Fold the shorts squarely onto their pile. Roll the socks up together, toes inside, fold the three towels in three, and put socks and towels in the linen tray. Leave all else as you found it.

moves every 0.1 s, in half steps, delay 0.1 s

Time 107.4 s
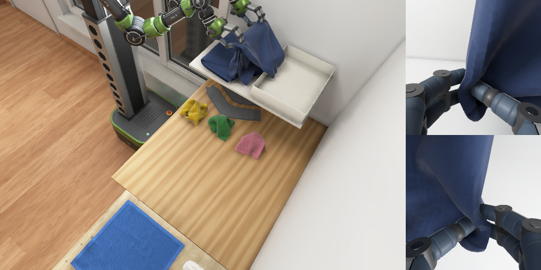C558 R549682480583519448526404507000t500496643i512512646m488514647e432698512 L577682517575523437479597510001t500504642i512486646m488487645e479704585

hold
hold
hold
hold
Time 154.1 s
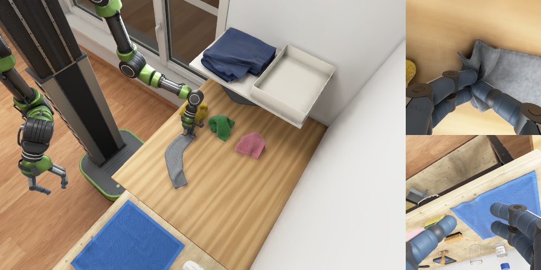C558 R381727331524591466586496551037t500473646i512527646m488527646e338725415 L498804441500600500453500412016t500518644i512486645m488483646e428725486

Lt500516501i500481501m500484500
Li500491500m500494500
Lt500500501
Li500501500
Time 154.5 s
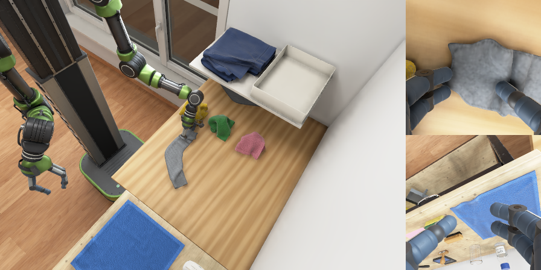C558 R381727331524591466586496551037t500473646i512527646m488527646e338725415 L498804441500600500453500412049t500533646i512468646m488468646e428725486

Lt500495500i500504500m500504500
Lt500490498i500508499m500507499
Lt500491498m500507499
Lt500495499
Li500503500m500503500
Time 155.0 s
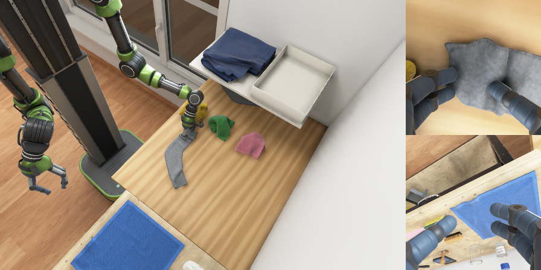C558 R381727331524591466586496551037t500473646i512527646m488527646e338725415 L498804441500600500453500412033t500525644i512476645m488474646e428725486

Lt500500501
L498496501t500501501i500501501
L491482500500498500500t500502501i500499501m500499501
L482466501500494500500t500504501i500496501m500496501
L466452512500484500500t500505501i500494501m500495501
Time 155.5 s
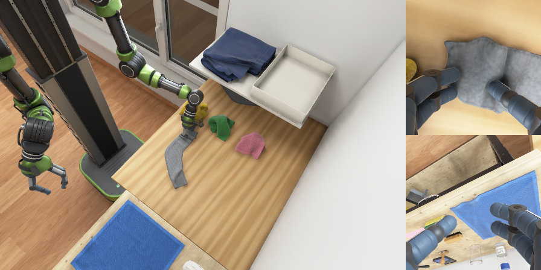C558 R381727331524591466586496551037t500473646i512527646m488527646e338725415 L497802441500600500454500411034t500526645i512476646m488474646e427725487

L452446529500478500500m500496500
L436454550500474500500t500503500i500496500
L427464566500472500500
L424474577500470500500
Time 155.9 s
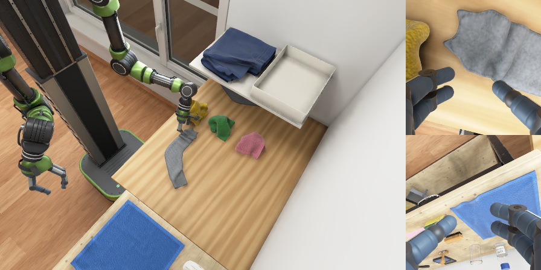C558 R381727331524591466586496551037t500473646i512527646m488527646e338725415 L486793449500600500468500405043t500531646i512470647m488470647e413725492

L429478581500470500500
L444478589500468500500
L462478597500466500500
L482480604500468500500
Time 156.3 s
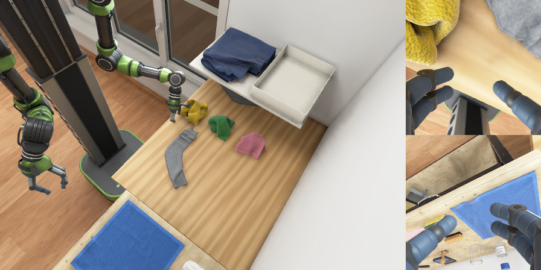C558 R381727331524591466586496551037t500473646i512527646m488527646e339725415 L478790462500600499484499401044t500531646i512470647m488470647e396723494

L499482608503470501500
L513484610503472501500
L523488611503472501500
L534492609502472499500
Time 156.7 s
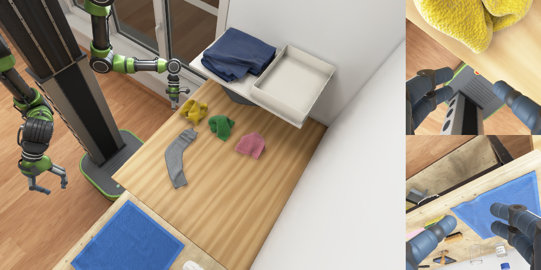C558 R380727331524591466586496551037t500473646i512527646m488527646e339725415 L478787479500600499501499400044t500531646i512470647m488470647e393722488

L540496608502474499500
L548498606501476497500
L551500604503478496500
L555502602503480496500
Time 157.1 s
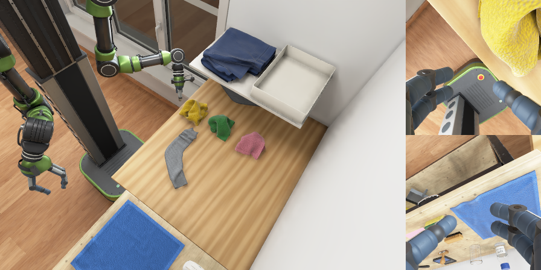C558 R381727331524591466586496551037t500473646i512527646m488527646e339725415 L486787497502600499516499401044t500531646i512470647m488470647e402724485

L556504599503482498500
L559504598501482497500
L561504597501482497500
L563504596503482496500
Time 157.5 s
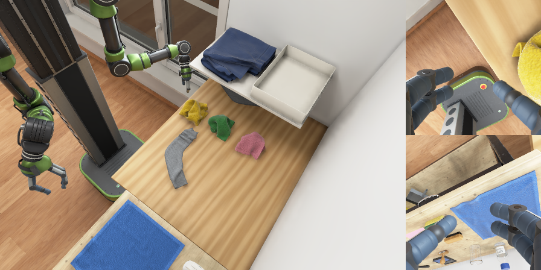C558 R381727331524591466586496551037t500473646i512527646m488527646e339725415 L497788516503600500528499404044t500531646i512470647m488470647e414726489

L562504594503482496500
L565504592503480496500
L567506591503480496500
L571510586503482496500
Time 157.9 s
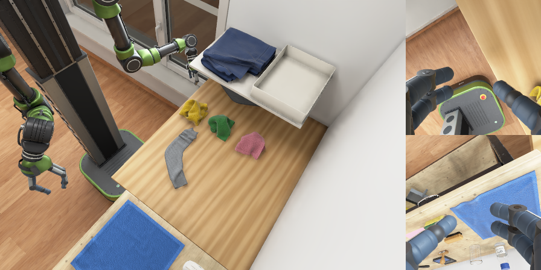C558 R381727331524591466586496551037t500473646i512527646m488527646e339725415 L508789531505600502538500408044t500531646i512470647m488470647e426725497

L574512583503484496500
L580514577503486496500
L583518570503486496500
L586522564503486496500
